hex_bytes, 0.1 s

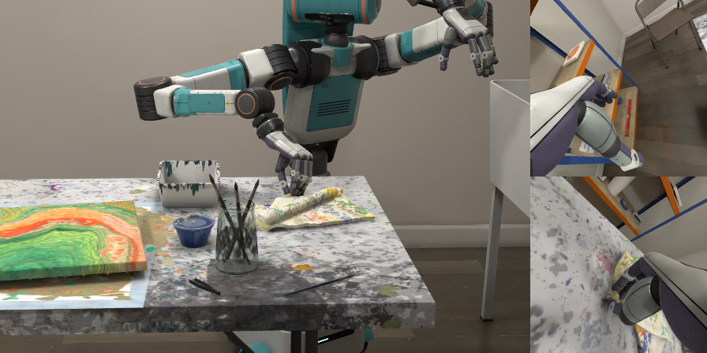R 66 579 1911, -8 97 -25, 92 -2 -38, 12, tips 15 34 122, 21 64 122, 4 58 123, -13 58 120, -28 60 108. L 443 308 1967, 0 100 0, -57 0 82, 93, tips 15 10 122, 21 -103 119, 4 -105 123, -13 -106 119, -28 -102 98. Camera 1355, 0 27 96, 100 0 0

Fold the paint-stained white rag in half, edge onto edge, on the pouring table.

800800800800800800ECE80080E801800800800800800800800800800800800800800800800800800800000800800800800800800800800800800800800800800800
